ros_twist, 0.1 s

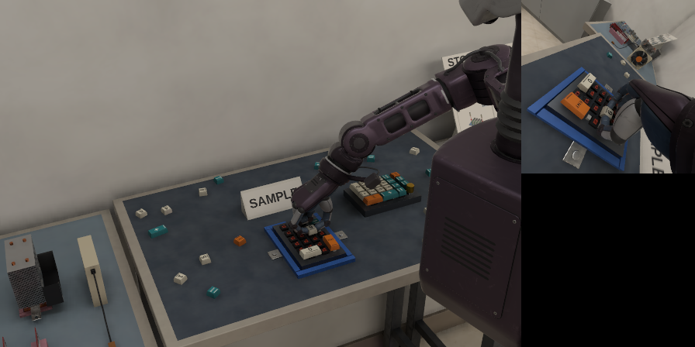R 472 -56 24, 1 3 -100, 26 96 3, 6, tips 14 25 90, 15 51 92, 5 36 57, -8 34 51, -18 34 46. Base. Camera -265 585 758, 69 -50 -52, -60 -80 -4

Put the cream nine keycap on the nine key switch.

twist: {linear: {x: 0.000, y: 0.000, z: 0.000}, angular: {x: 0.00, y: 0.00, z: 0.00}}
gripper: {position: 0.004}
thumb: {thumb_x: 0.000, thumb_y: 0.000, thumb_z: 0.000}
index: {index_x: -0.004, index_y: 0.017, index_z: 0.014}
middle: {middle_x: 0.000, middle_y: 0.000, middle_z: 0.000}
ring: {ring_x: 0.000, ring_y: 0.000, ring_z: 0.000}
little: {little_x: 0.000, little_y: 0.000, little_z: 0.000}
cmd_vel: {linear: {x: 0.000, y: 0.000}, angular: {z: 0.00}}
